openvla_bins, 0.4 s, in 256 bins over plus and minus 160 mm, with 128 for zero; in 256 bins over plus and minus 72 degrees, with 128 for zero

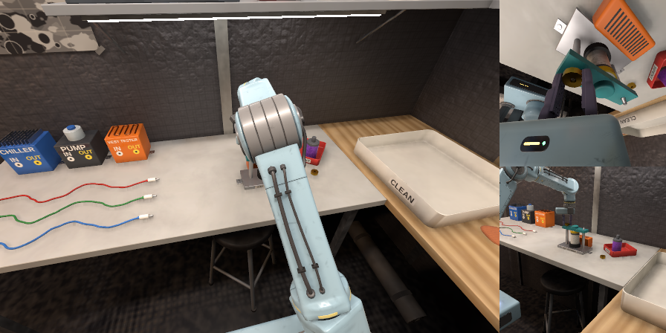R 11 -66 770, -1 77 64, 50 -55 67, 27. Base. Head -12 40. Camera 1426, 0 -77 -64

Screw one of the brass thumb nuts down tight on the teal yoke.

134 133 122 127 197 186 0 128 128 128 128 128
